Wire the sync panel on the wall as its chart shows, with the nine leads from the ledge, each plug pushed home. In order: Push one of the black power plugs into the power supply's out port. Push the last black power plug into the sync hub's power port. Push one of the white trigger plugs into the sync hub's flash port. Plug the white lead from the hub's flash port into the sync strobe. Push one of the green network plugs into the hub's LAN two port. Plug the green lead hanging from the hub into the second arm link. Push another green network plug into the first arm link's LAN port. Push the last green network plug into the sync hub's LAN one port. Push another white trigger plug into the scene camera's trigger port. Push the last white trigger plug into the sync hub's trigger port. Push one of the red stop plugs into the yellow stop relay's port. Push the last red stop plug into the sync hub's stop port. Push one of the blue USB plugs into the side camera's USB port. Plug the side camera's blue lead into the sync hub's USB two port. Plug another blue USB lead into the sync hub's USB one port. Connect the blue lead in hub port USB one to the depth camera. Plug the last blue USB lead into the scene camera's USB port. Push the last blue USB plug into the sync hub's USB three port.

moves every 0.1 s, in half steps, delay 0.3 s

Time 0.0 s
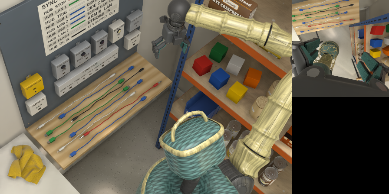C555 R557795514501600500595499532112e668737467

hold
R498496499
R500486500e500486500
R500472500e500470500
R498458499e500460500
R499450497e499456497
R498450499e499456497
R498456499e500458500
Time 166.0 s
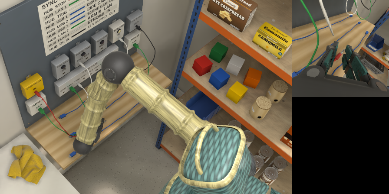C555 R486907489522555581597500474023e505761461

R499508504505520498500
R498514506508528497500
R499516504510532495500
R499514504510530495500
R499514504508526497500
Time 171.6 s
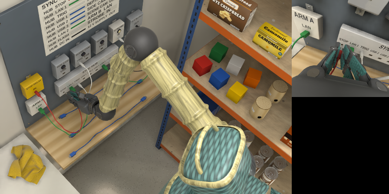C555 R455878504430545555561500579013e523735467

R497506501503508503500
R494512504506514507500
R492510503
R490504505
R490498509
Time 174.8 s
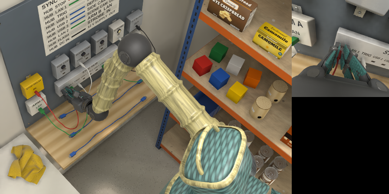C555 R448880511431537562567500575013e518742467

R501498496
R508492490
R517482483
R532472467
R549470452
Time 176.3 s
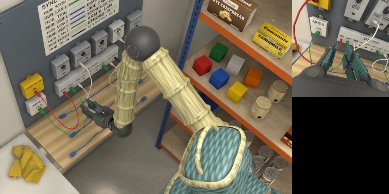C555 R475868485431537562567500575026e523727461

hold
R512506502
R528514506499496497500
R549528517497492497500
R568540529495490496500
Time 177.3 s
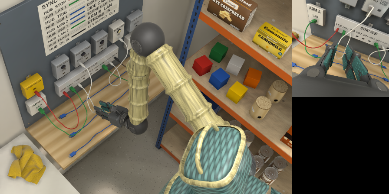C555 R489876490427541555561500580026e528733471

R496566571499474497500
R475562570499470497500
R459554566501468498500
R443546559500466500500
R429540550499466502500
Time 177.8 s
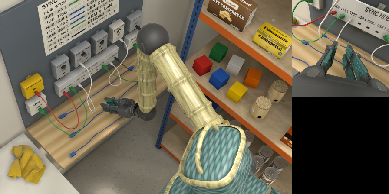C555 R495896509418544536540500592026e534748486

R416532538501466503500
R407524528501466503500
R403516518500468504500
R402510509500470504500
R410506495500470504500
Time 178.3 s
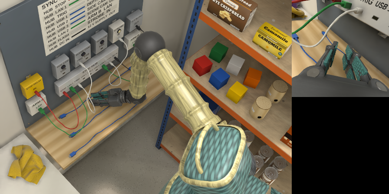C555 R477907523410543508509500600026e534764491

R417504481500470504500
R436502466499468504500
R454502454499466502500
R471502448500466500500
R477502448500466500500
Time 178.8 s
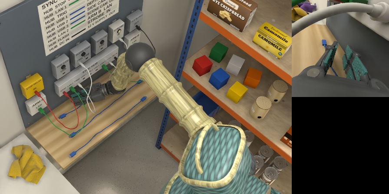C555 R453910523410539481479500598026e526777488

R481502454500470500500
R485502462500474500500
R491502473500482500500
R494500483500488500500
hold
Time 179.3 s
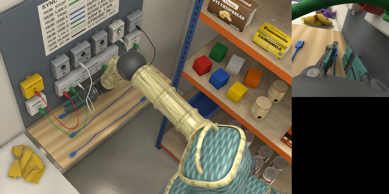C555 R446911510420539455451500587026e518783483

R500498496
hold
hold
R498500499
hold
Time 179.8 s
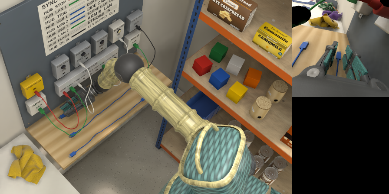C555 R445911507423539449445500583026e516785481

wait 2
R496500500504496495500
R490500498507492492500
R488508498505494493500
R493516497501496496500
R498518499501498498500
R500514500
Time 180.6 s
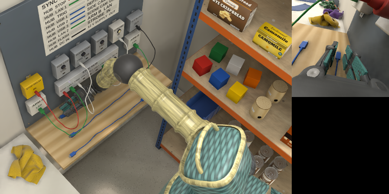C555 R444911507426543448442499582026e515785479

R501508498
R499502497
R499500497500500500474
hold
hold
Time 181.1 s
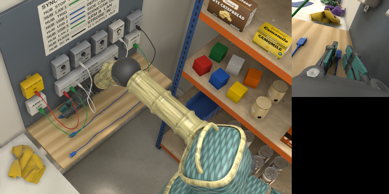C555 R443915507428545447441500581026e514788478

hold
hold
hold
R501496503499502502500
R505490508499504504500
R511484517498510506500
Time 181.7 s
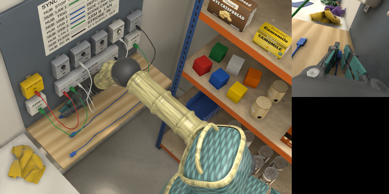C555 R443915506428545447441500581016e514788478

R517480528495520507500
R520482536495528507500
R523486541498534506500
R524488544498538506500
R528490545498538506500
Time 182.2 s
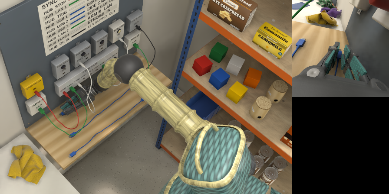C555 R445913509424542451446499584016e517786481

R530490544498538506500
R536488544499538504500
R551490535500538500500
R564490527501536496500
R576484508500534494500
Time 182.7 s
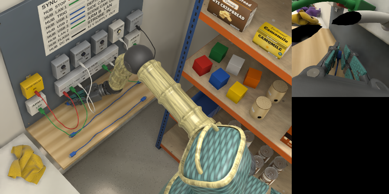C555 R451909521409536477476500597016e526779489

R583476491499532491500
R581466474499528491500
R575456463498526493500e512426485
R564446456498526495500
R553438452498524495500
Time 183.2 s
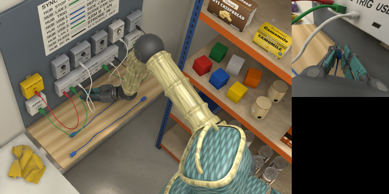C555 R470905527408539511512500599016e534767492

R540430447500522496500
R528424444501522498500
R515420446500522500500
R503418448498522499500
R488414453500520500500
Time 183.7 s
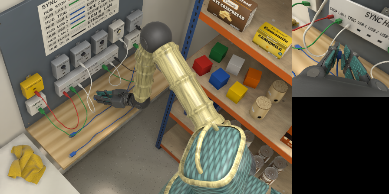C555 R487890516416544532536500593016e537745486

R477412459500520500500
R463414468500518500500
R450416479500516500500
R441422492500514500500
R435428501500514500500
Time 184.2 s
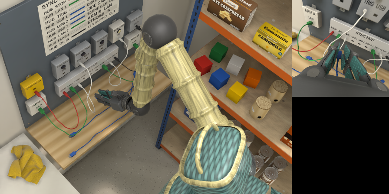C555 R488868503425545548554500584016e537723471

R432434508500512500500
R433440512500510500500
R437450514500508500500
R444460517500508500500
R454478519500506500500
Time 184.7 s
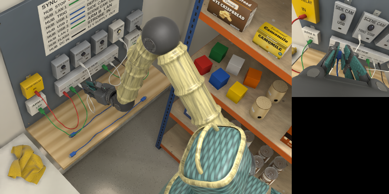C555 R473848501432545558565500576016e535706450

R462494522
R469508524
R475516525
R482512519
R489504511
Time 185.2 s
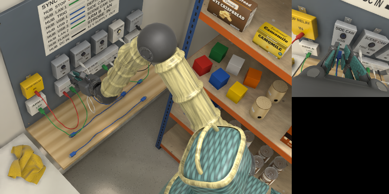C555 R458840506435545562569500573016e531703441

R495502502
hold
R500500500
hold
hold
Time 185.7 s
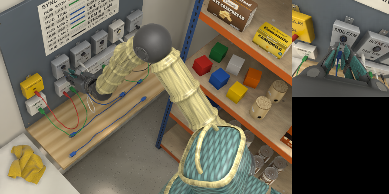C555 R454842510435545561569500573016e529707443

hold
hold
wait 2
R495504502501504503500
R492508503501506503500
R492508505501504503500
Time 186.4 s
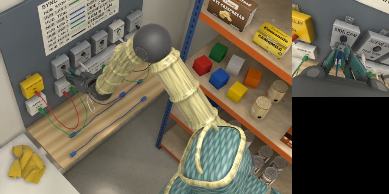C555 R454843510435545561569500573016e529707443

R492502505
R493498508
R493498508
R492498510505500504500
R490500509508500507500
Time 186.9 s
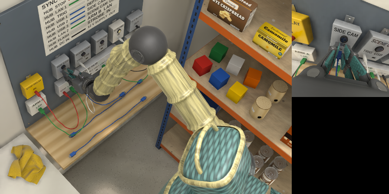C555 R452844511436543564571501571016e526709443

hold
hold
R493496508503500503500
hold
hold
